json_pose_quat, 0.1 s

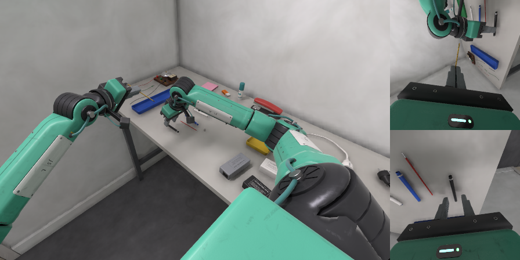R 661 -460 37, 42 2 -91, -3 100 0, 32. L 646 -325 250, 32 -91 -26, 47 39 -79, 1. Camera 115 -63 572, 53 -53 -66, -71 -71 0
{"right": {"position": [0.661, -0.460, 0.037], "rotation": [0.215, -0.016, 0.976, 0.005], "gripper": 0.032}, "left": {"position": [0.646, -0.325, 0.250], "rotation": [0.278, 0.105, 0.786, -0.542], "gripper": 0.001}}

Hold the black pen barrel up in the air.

{"right": {"position": [0.663, -0.460, 0.032], "rotation": [0.217, -0.012, 0.976, 0.001]}, "left": {"gripper": 0.000}}
